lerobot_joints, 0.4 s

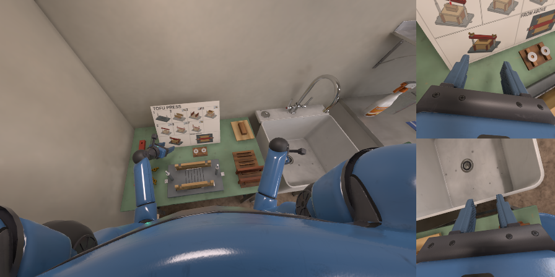R joints 28 -7 119 -26 -94 -116, 354 -472 147, 3 -51 -86, -99 11 -10, 40. L joints 9 -2 99 32 -64 132, 552 180 103, 60 -39 -70, -54 -84 1, 60. Torso joints 758. Base. Camera 101 -11 869, 52 -7 -85, -14 -99 0
{"right_j1.pos": 27.9, "right_j2.pos": -7.0, "right_j3.pos": 118.6, "right_j4.pos": -26.3, "right_j5.pos": -93.9, "right_j6.pos": -115.9, "right_grip.pos": 43, "left_j1.pos": 8.9, "left_j2.pos": -2.4, "left_j3.pos": 99.3, "left_j4.pos": 32.4, "left_j5.pos": -63.7, "left_j6.pos": 132.4, "left_grip.pos": 64, "t1.pos": 758.0, "forward.pos": 0.0, "left.pos": 0.0, "turn_left.pos": 0.0}

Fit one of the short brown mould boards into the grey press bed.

{"right_j1.pos": 28.1, "right_j2.pos": -7.0, "right_j3.pos": 118.4, "right_j4.pos": -26.2, "right_j5.pos": -93.8, "right_j6.pos": -116.0, "right_grip.pos": 43, "left_j1.pos": 8.7, "left_j2.pos": -2.4, "left_j3.pos": 99.4, "left_j4.pos": 32.3, "left_j5.pos": -63.7, "left_j6.pos": 132.5, "left_grip.pos": 64, "t1.pos": 758.0, "forward.pos": -42.3, "left.pos": 2.5, "turn_left.pos": 8.9}
